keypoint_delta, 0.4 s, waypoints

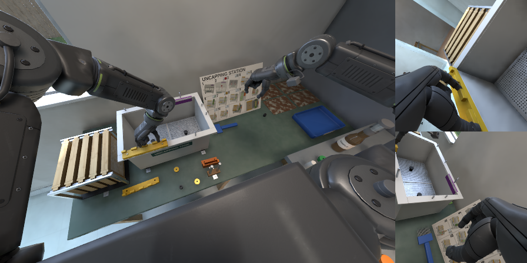R 213 348 398, 0 100 0, -81 0 58, 21, tips 13 16 105, 13 63 105, 5 36 62, -8 34 55, -18 33 50. L -198 479 252, 8 96 -25, 94 1 33, 41, tips 13 -4 104, 13 -76 105, 5 -38 53, -9 -36 47, -18 -35 42. Base. Head -19 57. Camera 715, 0 84 54, 100 0 0

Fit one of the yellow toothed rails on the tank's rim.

R500500500t500500500i500501500m500500499r500500500l500500500 L500500500504500501496499498t500501500i500499500m500500500r500501500l500500500 B500500500 E500500
